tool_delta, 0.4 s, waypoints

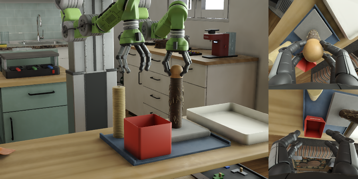R 1 232 1426, 8 99 -11, 82 -1 58, 70, tips 18 -43 147, 18 43 147, -18 43 147, -18 -43 147. L 179 274 1577, 0 100 0, 95 0 -30, 33, tips 19 24 146, 18 -25 146, -18 -25 146, -18 25 146. Base. Camera 556, 0 22 98, 100 1 0

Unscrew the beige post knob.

R500500500500500500499t500500500i500500500m500500500r500499500 L500501498500500397485t499469485i500543477m500544476r500456476 B500500500
